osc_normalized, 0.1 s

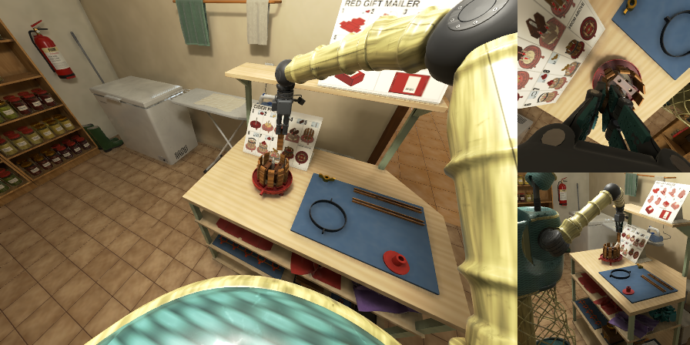R 831 173 290, 1 0 -100, -97 -26 -1, 7. Base. Camera 127 28 712, 68 25 -69, 34 -94 0

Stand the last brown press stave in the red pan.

[0.000, 0.037, -0.118, 0.005, 0.006, -0.037, 0.99, 0.000, 0.000, 0.000]
